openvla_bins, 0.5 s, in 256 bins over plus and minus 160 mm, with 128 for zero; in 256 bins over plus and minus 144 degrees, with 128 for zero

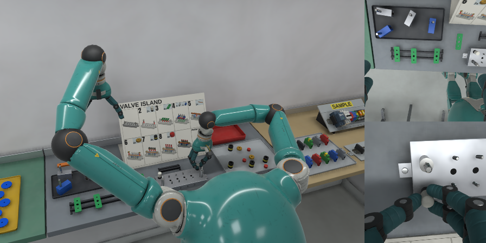R 72 190 1356, -13 83 54, -92 10 -37, 5, tips 0 -12 145, 12 10 147, -12 10 147. L -292 -12 1090, -7 82 57, 94 -15 32, 126, tips 0 75 145, 12 -74 147, -12 -74 147. Base. Camera 982, 7 -82 -57

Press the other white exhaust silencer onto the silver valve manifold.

128 133 131 128 128 128 0 128 128 128 128 128 128 128 128 128 128 128 128 128 128 128 255 128 128 128 128 128 128 128 128 128 128 128 128
